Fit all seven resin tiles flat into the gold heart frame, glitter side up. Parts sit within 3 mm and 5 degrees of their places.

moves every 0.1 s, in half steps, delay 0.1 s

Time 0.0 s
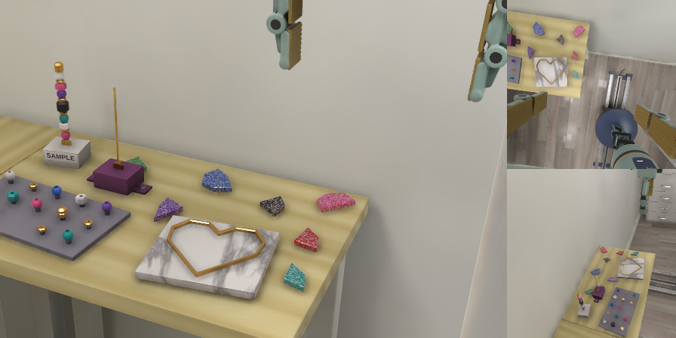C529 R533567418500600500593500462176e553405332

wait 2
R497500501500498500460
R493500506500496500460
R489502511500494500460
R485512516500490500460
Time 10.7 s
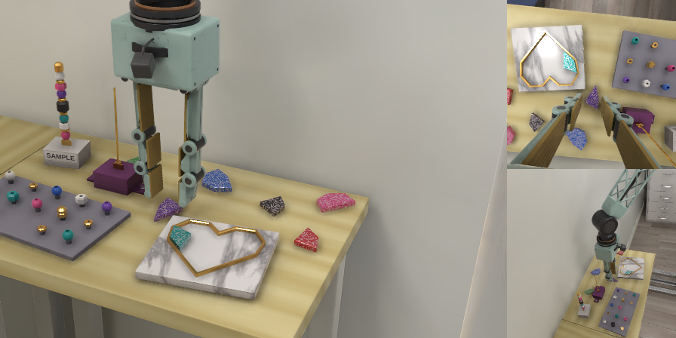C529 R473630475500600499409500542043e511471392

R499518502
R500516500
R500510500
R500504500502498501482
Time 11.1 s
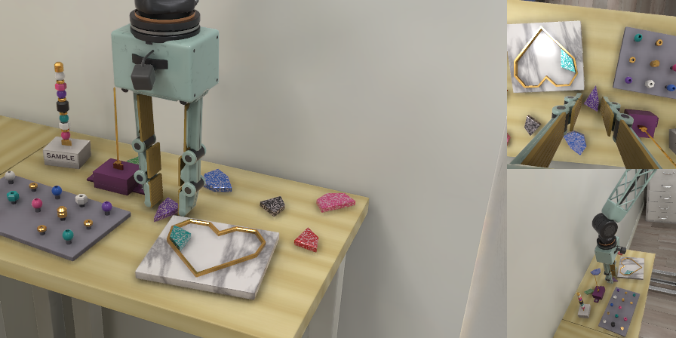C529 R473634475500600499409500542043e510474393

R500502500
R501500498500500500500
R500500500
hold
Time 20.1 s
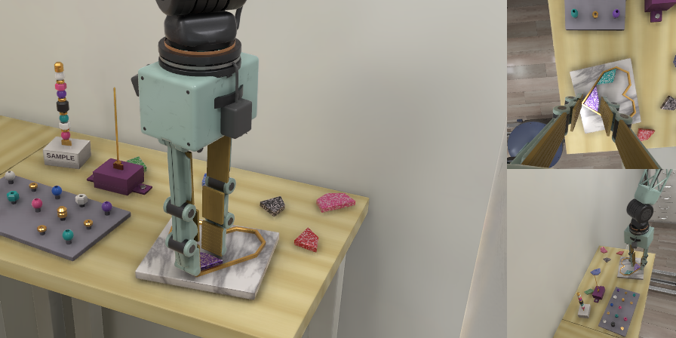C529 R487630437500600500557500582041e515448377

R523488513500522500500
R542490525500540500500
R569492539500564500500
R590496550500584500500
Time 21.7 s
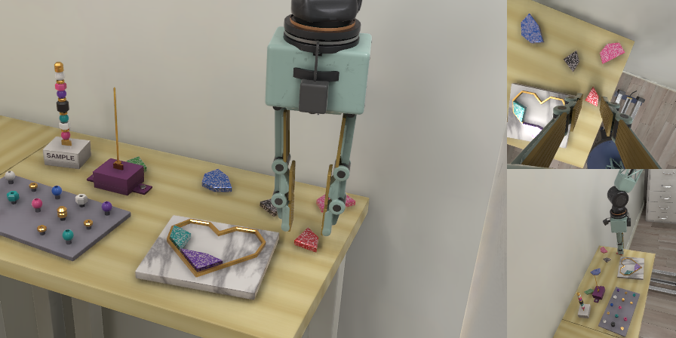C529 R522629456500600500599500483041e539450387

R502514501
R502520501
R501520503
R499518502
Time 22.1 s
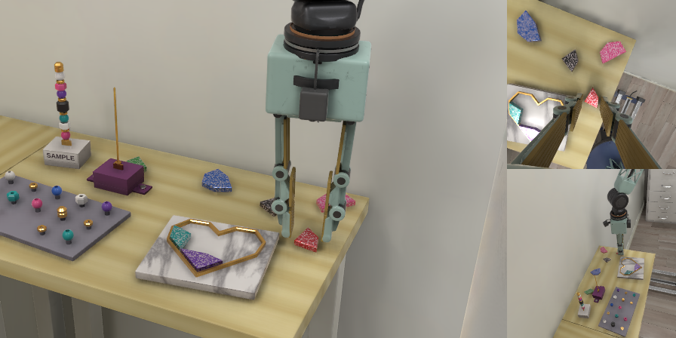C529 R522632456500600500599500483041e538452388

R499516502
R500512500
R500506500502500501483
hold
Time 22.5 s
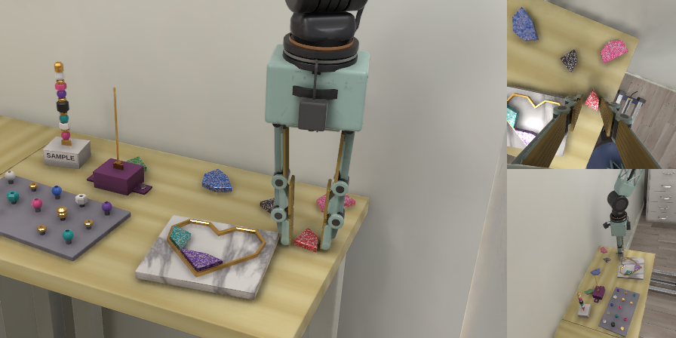C529 R522635456500600500599500483041e538454390

hold
hold
hold
R500496500
R500488500
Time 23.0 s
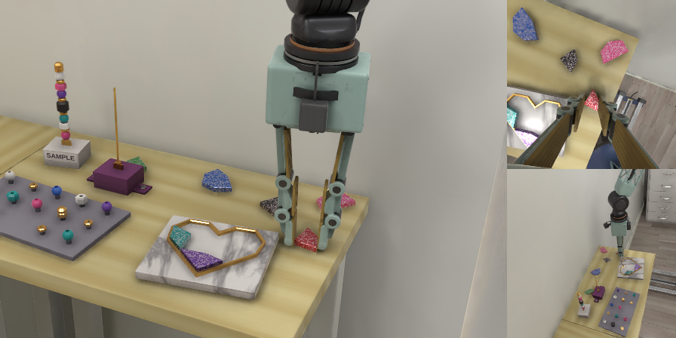C529 R522635456500600500599500483031e538454389

R500480500500498500490
R498474499500496500500
R494472498498484499500
R489470496498470499500
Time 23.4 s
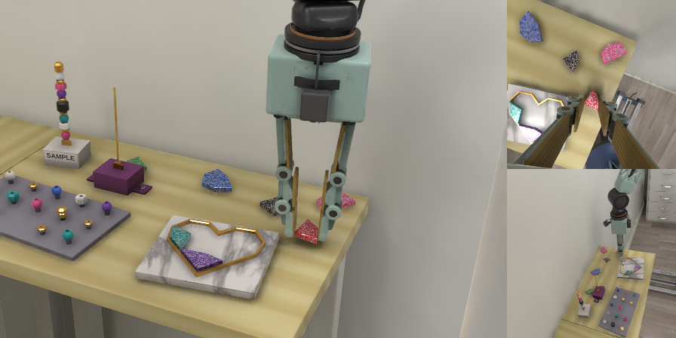C529 R522630456500600501599500485031e538452388

R481478495498450499500
R475484493500432500500
R471492493500422500500
R471496493499418502500
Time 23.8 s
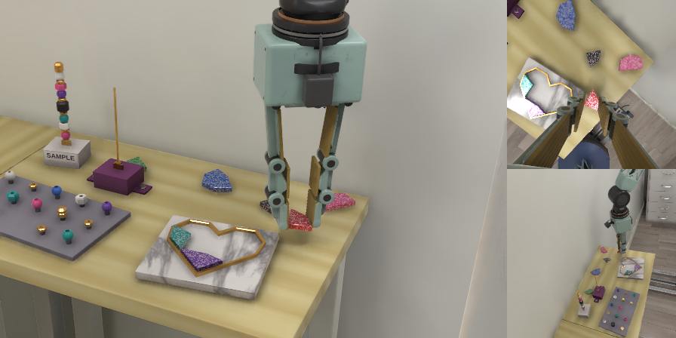C529 R517626455500600500597500525031e537449385

R469500492499416502500
R469502492499414502500
R469500492500416500500
R469500492500416500500
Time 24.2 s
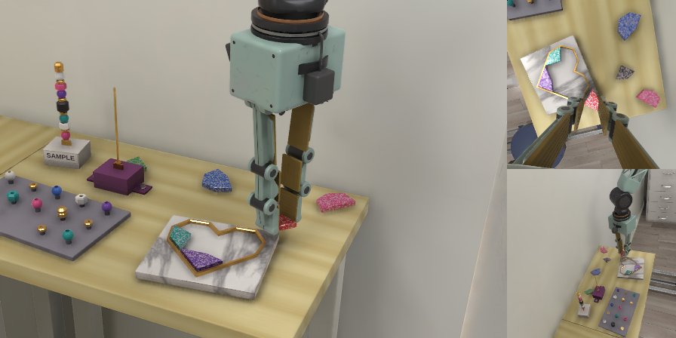C529 R511626453500600500564500577031e533449384

R469500490499416502500
R469500490501414503500
R469500490501414503500
R467498492500414500500
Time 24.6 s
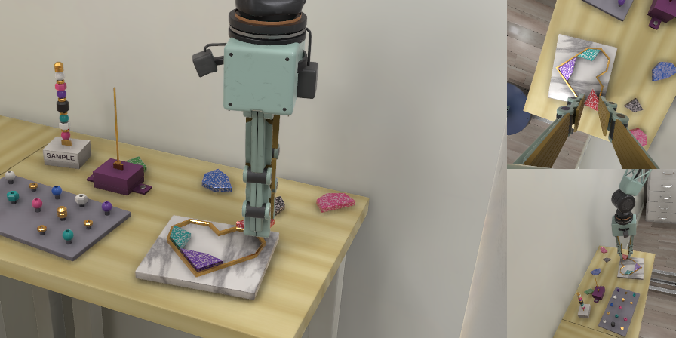C529 R505626451500600500508500600031e529449383

R469500492500416500500
R469502492500416500500
R471504491499416502500
R471506491499420502500
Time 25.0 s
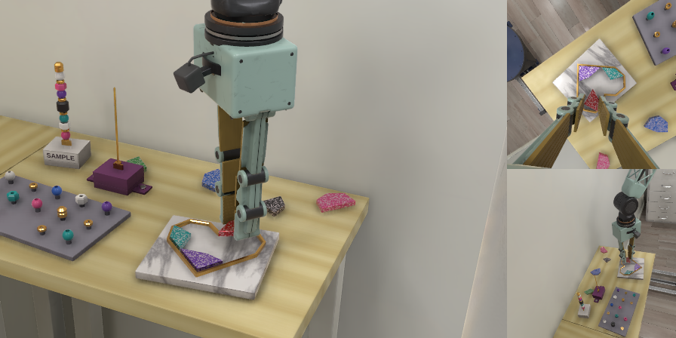C529 R498626450500600500449500586031e524449381

R475508493499434502500
R481506495501450503500
R489504496502468501500
R496502499500484500500
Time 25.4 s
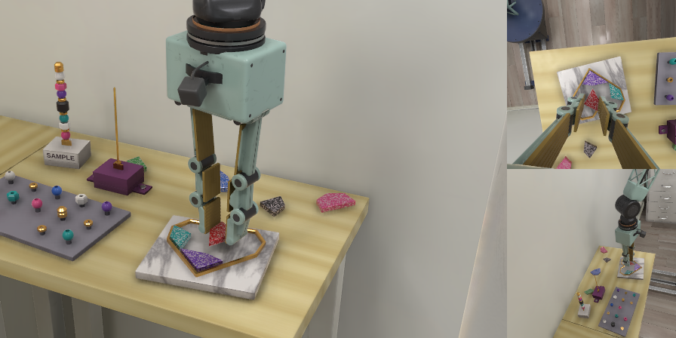C529 R493627448500600500417500556031e521450381

R498502499
hold
R500500500500500500500
hold
R500500500
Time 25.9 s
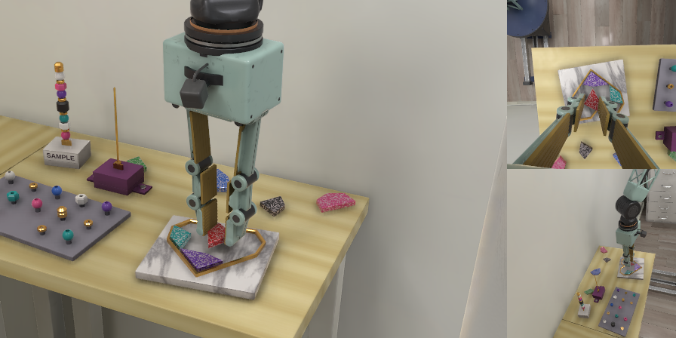C529 R493628448500600500415500552031e521451381

R499504497
R499506497
R499508497500498500500
R500506500
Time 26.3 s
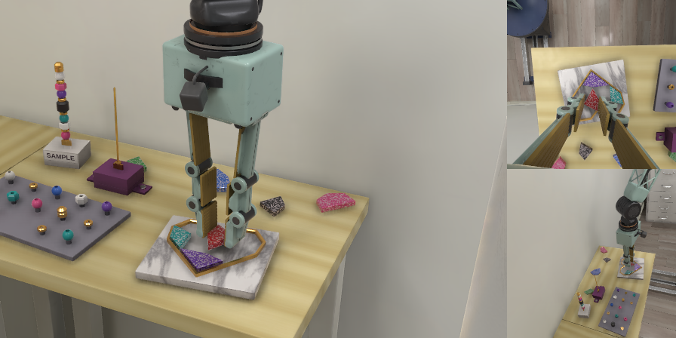C529 R493628448500600500415500552031e520451381

R500508500
R500508500
R500508500
R500508500
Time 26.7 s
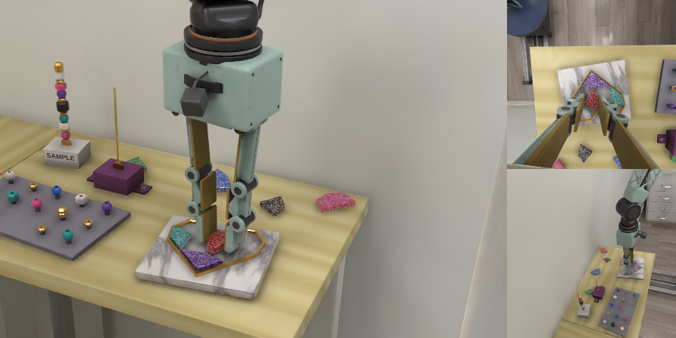C529 R493630448500600500414500551031e520452382

hold
R500504500
hold
hold
R500500500500500500510
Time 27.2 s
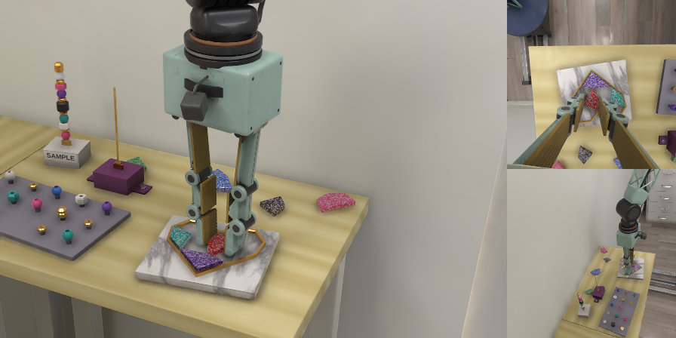C529 R493631448500600500414500551031e520453382

R500500500500500500508
hold
hold
R500498500
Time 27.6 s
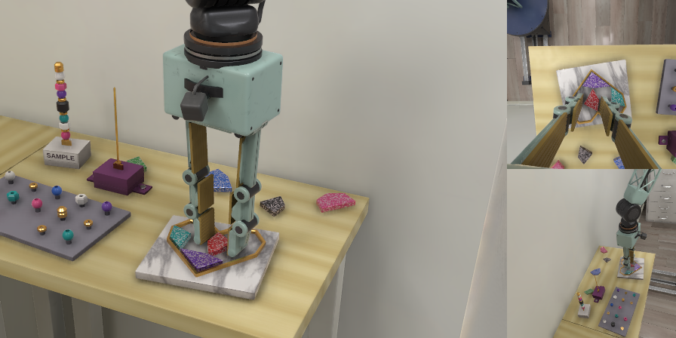C529 R493631448500600500414500551039e520453382

R500496500
R499492502
R499488504500502500500
R499486515500508500531
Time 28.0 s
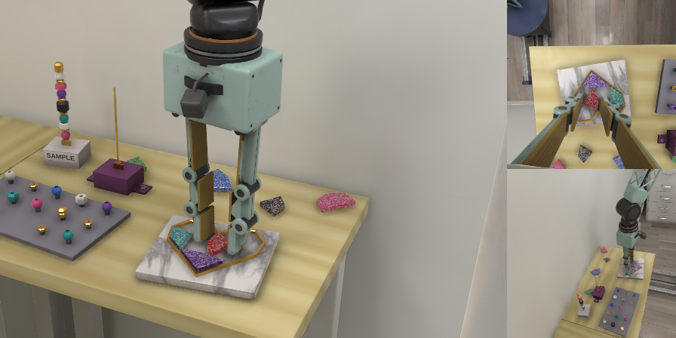C529 R493630448500600500414500552039e520452382

R499486530500518500500
R496490556498532499500
R491492584500546500500
R490496605500558500500
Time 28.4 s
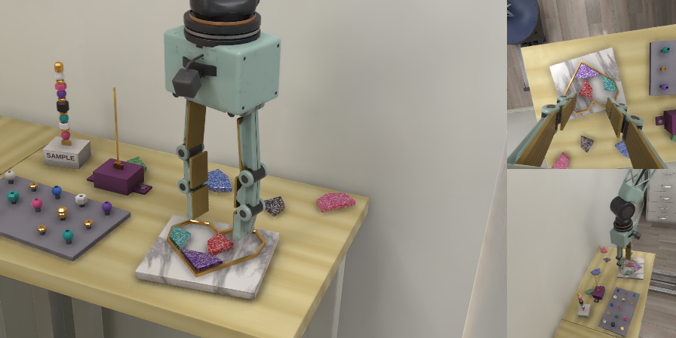C529 R492627456500600499424500565070e521453383

R492502617502564501500
R490506620502566501500
R489508618504566500500
R492508606504558500500
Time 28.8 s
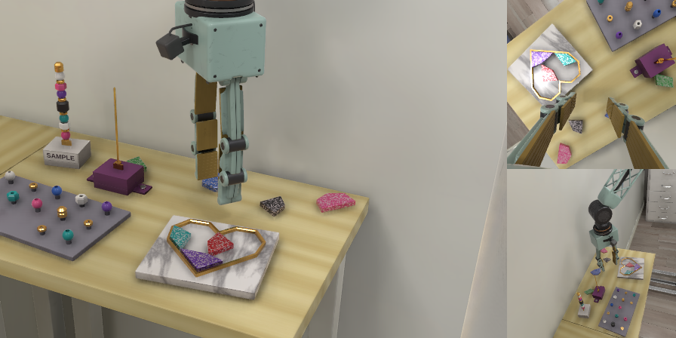C529 R490627480500600498461502592070e521467394

R494508588506548500500
R495508562506534500500
R495506535506518500500
R496506516506506502500
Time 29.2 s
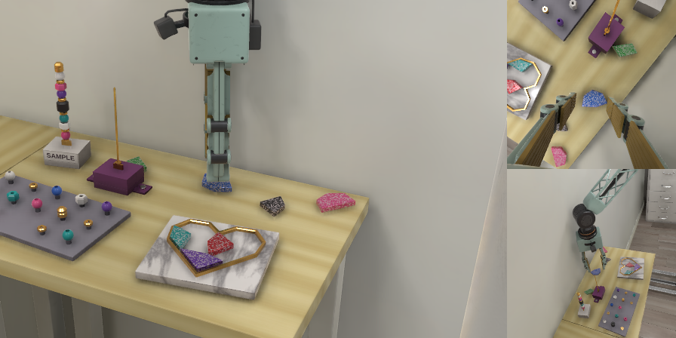C529 R489628496501600498492502600070e521482402

R500502506504502501500
hold
hold
hold
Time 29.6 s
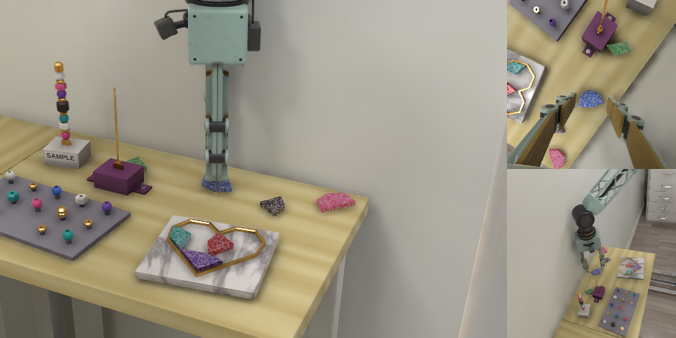C529 R489629498500600499494501600070e521483403

R498506499
R498512499
R500518500
R499518502
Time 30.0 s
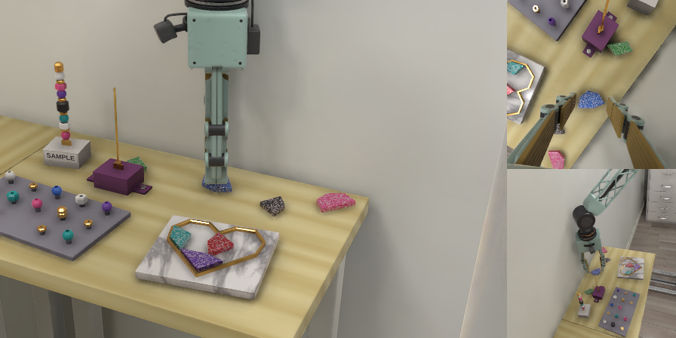C529 R489630497500600499493501600070e521484403

R499518502
R500516500
R500510500
R500506500502500501482
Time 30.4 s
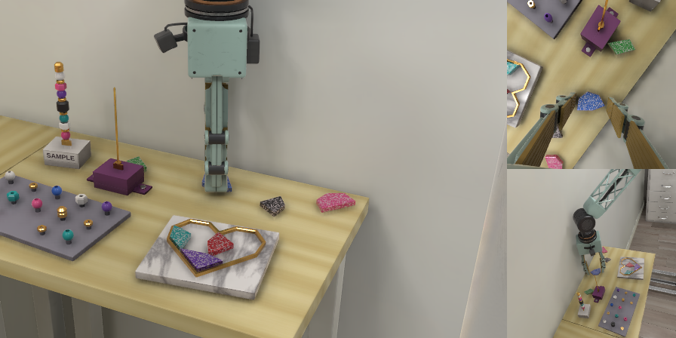C529 R489634498500600499493501600070e521486404

hold
hold
hold
R500498500
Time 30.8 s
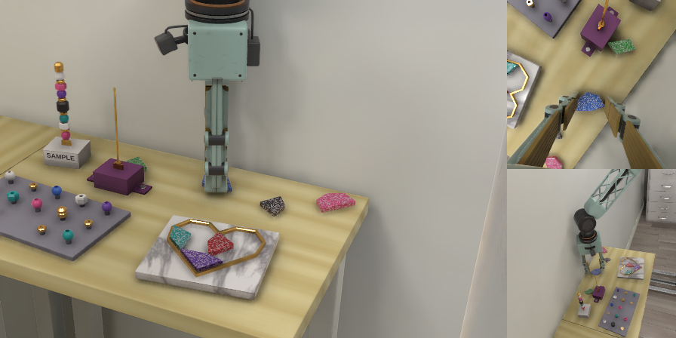C529 R489634498500600500493500600060e521486404

R500494500
R500488500500500500490
R501480498
R501474496498506499500
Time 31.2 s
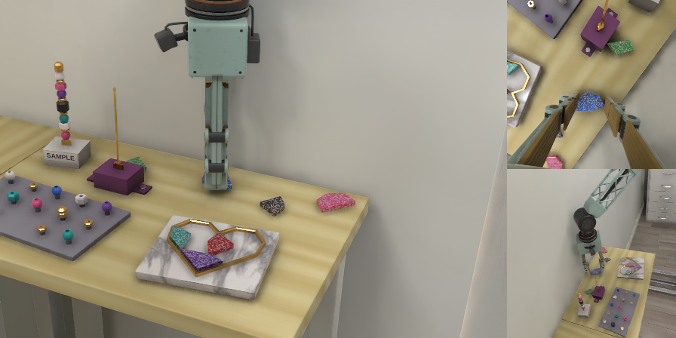C529 R489633498500600500493500600060e521485403

R502470488498518499500
R505472481500534500500
R508476467500554500500
R511484455498570499500
